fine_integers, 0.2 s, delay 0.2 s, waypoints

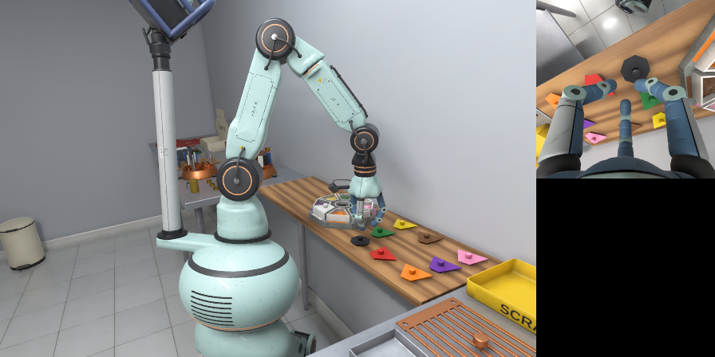R 75 -328 76, 1 0 -100, 98 -19 1, 30, tips 0 -23 146, 20 11 146, -20 11 146. Camera -854 -420 512, 88 36 -29, 36 -93 -9
7513,-32847,7559,24226,19965,137,2981,0,-2302,14639,1981,1147,14649,-1982,1129,14629

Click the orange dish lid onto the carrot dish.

-881,-40764,6273,25056,18868,6,2995,0,-2275,14640,1967,1192,14643,-1915,1108,14631
